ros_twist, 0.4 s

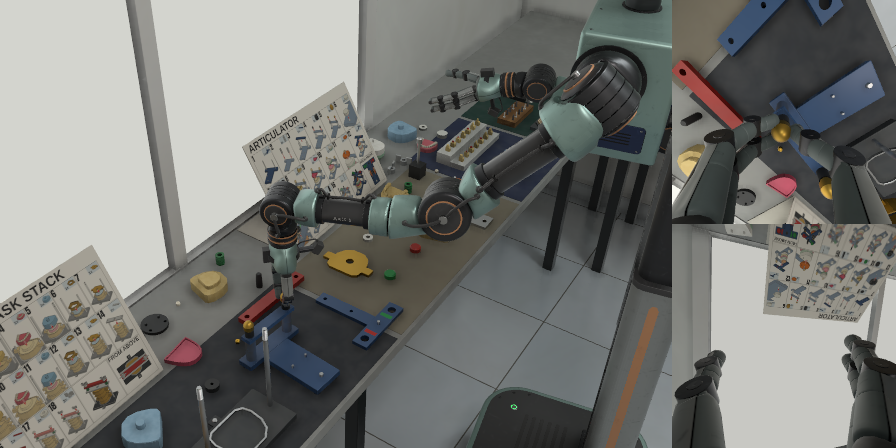R 475 -245 1134, 97 4 -25, -7 99 -12, 126, tips 0 -75 146, 12 74 147, -12 74 147. L 596 388 918, 0 0 -100, -60 80 0, 9, tips 0 13 145, 12 -13 146, -12 -13 146. Base. Camera -11 1476 2019, 33 -73 -59, -91 -41 0

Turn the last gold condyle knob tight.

right_twist: {linear: {x: 0.000, y: 0.000, z: 0.000}, angular: {x: 0.00, y: 0.00, z: 0.00}}
right_gripper: {position: 0.126}
right_thumb: {thumb_x: 0.000, thumb_y: 0.000, thumb_z: 0.000}
right_index: {index_x: 0.000, index_y: 0.000, index_z: 0.000}
right_middle: {middle_x: 0.000, middle_y: 0.000, middle_z: 0.000}
left_twist: {linear: {x: 0.005, y: 0.001, z: 0.000}, angular: {x: 0.00, y: -0.01, z: -2.03}}
left_gripper: {position: 0.000}
left_thumb: {thumb_x: 0.000, thumb_y: 0.000, thumb_z: 0.000}
left_index: {index_x: 0.000, index_y: 0.000, index_z: 0.000}
left_middle: {middle_x: 0.000, middle_y: 0.000, middle_z: 0.000}
cmd_vel: {linear: {x: 0.000, y: 0.000}, angular: {z: 0.000}}
